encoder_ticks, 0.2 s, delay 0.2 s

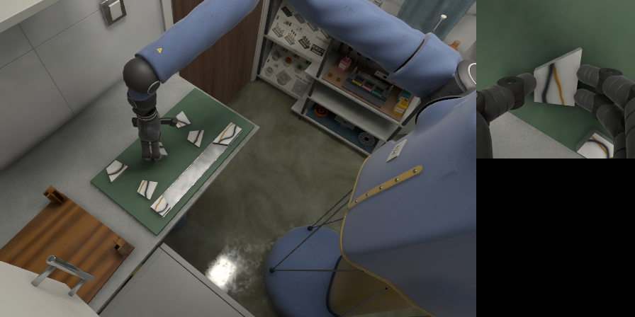R joints 103 7 -114 83 -69 15 50, 824 90 51, 0 1 -100, -44 90 1, 44, tips 0 -33 176, 15 33 178, -15 33 178. Torso joints 723. Base. Camera 388 507 985, 15 -47 -87, -90 -44 8
3223,2132,752,2994,1263,2222,2615,44,0,-33,176,15,33,178,-15,33,178,723,0,0,2048

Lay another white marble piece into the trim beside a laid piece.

3272,2191,740,3142,1284,2216,2479,29,0,-14,170,15,16,174,-15,17,174,722,0,0,2048
